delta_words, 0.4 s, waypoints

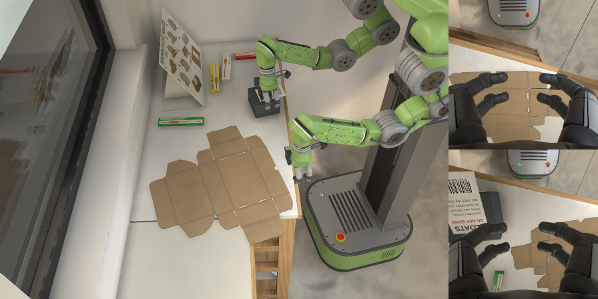R 84 1178 1215, 3 99 -11, 22 -11 -97, 46, tips 18 -31 130, 18 31 130, -18 31 130, -18 -31 130. L 160 1177 876, -2 99 10, 21 11 -97, 46, tips 18 31 131, 18 -31 131, -18 -31 131, -18 31 131. Base. Camera 1302, -6 76 64, 100 8 0

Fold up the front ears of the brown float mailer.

R right 1 up 1 open 1t500500500i500501500m500501500r500500500 L right 1 open 1t500500500i500500500m500500500r500500500 B552487544
